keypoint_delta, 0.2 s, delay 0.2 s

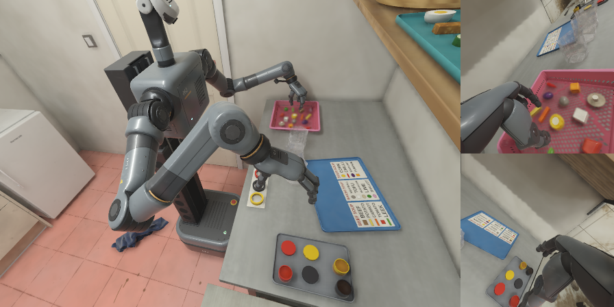R 78 415 305, 1 100 0, 98 -1 -17, 96, tips 17 -13 122, 29 106 123, 6 107 125, -18 107 121. L 311 697 1090, 0 100 0, -66 0 75, 32, tips 17 -13 124, 26 -79 125, 6 -44 75, -13 -41 67. Base. Camera 780, -9 69 72, 99 13 0

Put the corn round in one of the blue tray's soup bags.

R500500500t500500500 L496534490505500498497500503t499500500i500500500m500500500r500500501
